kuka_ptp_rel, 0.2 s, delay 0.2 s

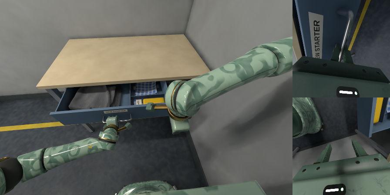R joints 109 33 -111 136 105 -97 45, 361 -135 870, 15 -10 -98, 99 -1 15, 65. L joints 43 35 -82 105 9 -82 22, 493 135 685, 77 0 -64, -64 0 -77, 12. Torso joints 254. Base. Head -6 52. Camera 176 -7 1282, 62 -6 -78, -10 -100 0

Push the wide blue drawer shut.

L: PTP_REL {A1 2.03, A2 -1.31, A3 0.43, A4 -3.79, A5 1.00, A6 3.03, A7 -1.96}
L: GRIP(0.0)
